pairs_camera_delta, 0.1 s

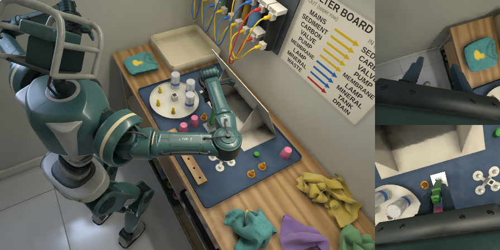R 120 -81 1154, 18 50 85, 43 73 -53, 17. L -493 -423 1263, -5 20 98, 100 5 4, 59. Base. Camera 1877, 6 -60 -80

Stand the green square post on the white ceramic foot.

R: position x=-20 y=-17 z=-35 rotation rx=-0.1 ry=+0.0 rz=+0.0 grip=-8 | L: position x=+0 y=+0 z=+0 grip=+1 | base forward=+0 left=+0 turn_left=+0.0
